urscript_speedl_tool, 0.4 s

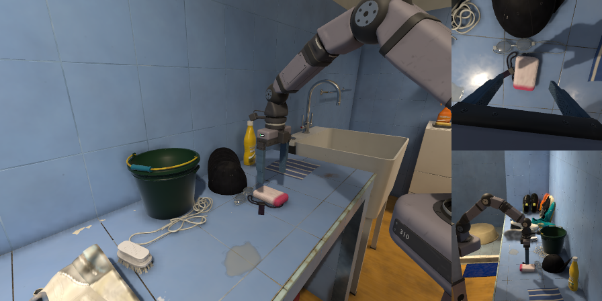R 157 308 686, -1 100 1, 74 0 67, 115. Camera 409, -1 30 95, 100 2 0

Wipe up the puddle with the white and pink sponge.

speedl(in_tool([-0.005, -0.005, 0.148, 0.00, -0.01, -0.03]), a=5)
rq_move(52)
